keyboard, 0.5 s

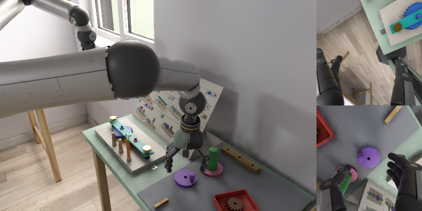R 89 551 614, -3 100 0, -99 -3 14, 90, tips 0 -55 145, 23 53 147, 0 53 147, -23 52 147. L -296 448 1020, 0 100 0, 9 0 -100, 126, tips 0 76 145, 23 -103 129, 0 -74 147, -23 -102 129. Base. Camera 1422, 0 47 88, 100 1 0

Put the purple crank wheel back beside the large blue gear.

R> f21 w1
